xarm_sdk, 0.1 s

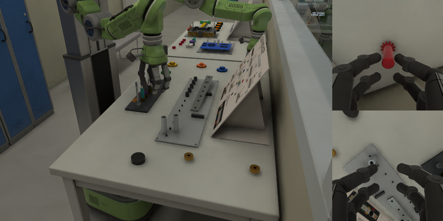R 433 -318 170, 0 0 -100, -90 44 0, 30, tips 18 -23 146, 18 23 147, -18 23 147, -18 -23 146. L 649 282 66, -1 0 -100, 28 96 0, 20, tips 18 18 146, 18 -18 147, -18 -19 146, -18 18 146. Base. Camera 848 -1028 544, -41 77 -49, 89 45 -3
right.set_servo_cartesian([433.4, -318.2, 170.2, 179.8, -0.2, -116.2])
right.set_gripper_position(201)
right.move_thumb(18.5, -22.9, 146.3)
right.move_index(18.4, 22.9, 146.8)
right.move_middle(-18.4, 22.7, 146.5)
right.move_ring(-18.4, -22.7, 146.5)
left.set_servo_cartesian([648.9, 282.2, 65.7, -179.9, -0.3, 163.8])
left.set_gripper_position(136)
left.move_thumb(18.3, 18.0, 146.4)
left.move_index(18.4, -18.2, 146.7)
left.move_middle(-18.4, -18.6, 146.4)
left.move_ring(-18.4, 17.8, 146.5)
base.move(0.0, 0.0, 0.0)

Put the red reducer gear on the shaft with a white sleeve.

right.set_servo_cartesian([433.1, -318.3, 170.3, 179.8, -0.2, -116.2])
right.set_gripper_position(202)
right.move_thumb(18.5, -23.0, 146.2)
right.move_index(18.4, 23.0, 146.7)
right.move_middle(-18.4, 22.5, 146.6)
right.move_ring(-18.4, -22.8, 146.4)
left.set_servo_cartesian([648.5, 282.2, 61.0, -180.0, -0.2, 163.8])
left.set_gripper_position(76)
left.move_thumb(18.3, 12.9, 146.4)
left.move_index(18.4, -13.2, 146.7)
left.move_middle(-18.4, -13.7, 146.4)
left.move_ring(-18.4, 12.8, 146.5)
